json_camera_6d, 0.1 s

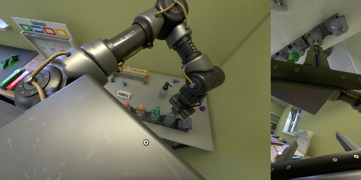R -55 143 438, -53 -85 -4, 83 -51 -23, 110. L 217 127 561, 0 55 83, 50 72 -48, 12. Base. Head 43 56. Camera 706, 0 -55 -83
{"right": {"position": [-0.055, 0.143, 0.438], "rotation": [-0.173, 0.154, -0.973, 0.832, -0.505, -0.228], "gripper": 0.110}, "left": {"position": [0.217, 0.127, 0.561], "rotation": [0.864, -0.417, 0.282, 0.503, 0.721, -0.477], "gripper": 0.012}, "base": [0.000, 0.000, 0.000], "head": [0.749, 0.984]}

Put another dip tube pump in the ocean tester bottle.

{"right": {"position": [-0.055, 0.143, 0.438], "rotation": [-0.173, 0.154, -0.973, 0.832, -0.505, -0.228], "gripper": 0.110}, "left": {"position": [0.217, 0.136, 0.575], "rotation": [0.864, -0.419, 0.279, 0.503, 0.720, -0.478], "gripper": 0.009}, "base": [0.000, 0.000, 0.000], "head": [0.748, 0.984]}
